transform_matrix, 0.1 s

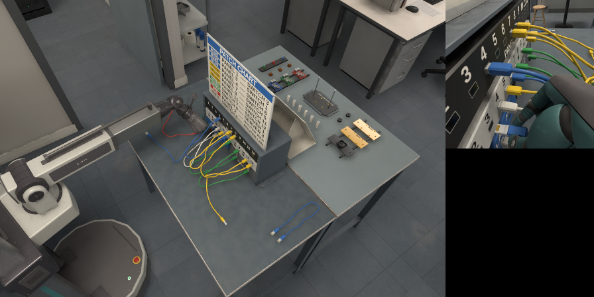R 837 -222 135, 63 -11 -77, -33 -93 -14, 0, tips 11 37 122, 16 60 122, 7 33 70, -8 29 64, -17 31 56. Base. Camera 78 -990 1400, 44 40 -80, 67 -74 0
matrix: 0.705 -0.327 0.630 0.837 -0.338 -0.935 -0.106 -0.222 0.623 -0.138 -0.770 0.135; gripper: 0.000; thumb: 0.011 0.037 0.122; index: 0.016 0.060 0.122; middle: 0.007 0.033 0.070; ring: -0.008 0.029 0.064; little: -0.017 0.031 0.056
base: 0.000 0.000 0.000

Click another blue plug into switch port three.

matrix: 0.705 -0.327 0.629 0.835 -0.339 -0.935 -0.105 -0.222 0.623 -0.139 -0.770 0.135; thumb: 0.016 0.054 0.116; index: 0.018 0.043 0.117; middle: 0.007 0.033 0.069; ring: -0.009 0.029 0.063; little: -0.016 0.031 0.057
